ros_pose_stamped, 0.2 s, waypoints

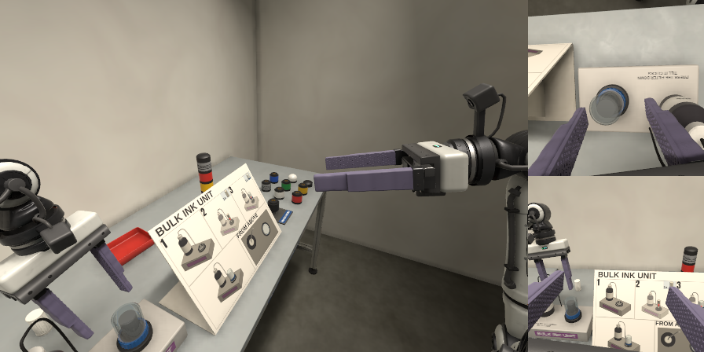R 348 -362 429, 82 52 -23, 49 -85 -18, 128. L 524 -2 206, -7 -17 -98, -53 84 -11, 72. Base. Camera 142 -57 594, 70 -56 -44, -63 -78 0
right_pose: {position: {x: 0.3478, y: -0.3620, z: 0.4290}, orientation: {x: -0.771, y: -0.149, z: -0.576, w: 0.226}}
right_gripper: {position: 0.1280}
left_pose: {position: {x: 0.5240, y: -0.0025, z: 0.2056}, orientation: {x: 0.272, y: -0.958, z: 0.075, w: 0.056}}
left_gripper: {position: 0.0716}
base: {forward: 0.0000, left: 0.0000, turn_left: 0.000}

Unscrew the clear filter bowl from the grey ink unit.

right_pose: {position: {x: 0.3476, y: -0.3620, z: 0.4292}, orientation: {x: -0.771, y: -0.149, z: -0.577, w: 0.226}}
left_pose: {position: {x: 0.5369, y: -0.0159, z: 0.1827}, orientation: {x: 0.222, y: -0.974, z: 0.026, w: 0.018}}
base: {forward: -0.0002, left: 0.0000, turn_left: 0.000}
